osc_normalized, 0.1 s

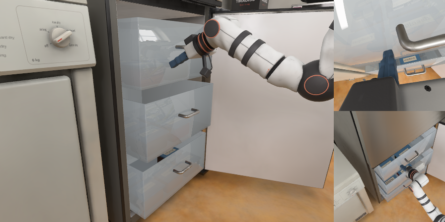R 577 -240 652, 87 0 -50, 0 -100 0, 0. Camera 123 357 724, 60 -74 -31, -78 -63 0

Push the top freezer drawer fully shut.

[0.117, 0.002, -0.003, 0.000, 0.000, 0.000, 1.00]
